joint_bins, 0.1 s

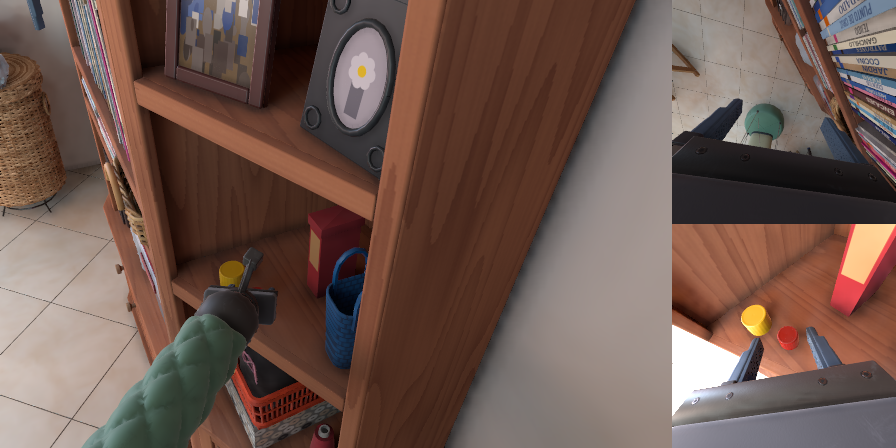R joints 70 118 -83 119 115 -24 -28, 516 -731 59, 79 17 -59, 22 -98 0, 61. L joints 118 14 -97 73 -64 98 -120, 827 -81 342, 0 0 -100, 0 -100 0, 110. Torso joints 610. Camera -60 -995 754, 75 16 -64, 27 -96 7

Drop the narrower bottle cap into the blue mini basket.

125 124 127 127 124 132 131 141 128 128 128 128 128 128 128 255 128
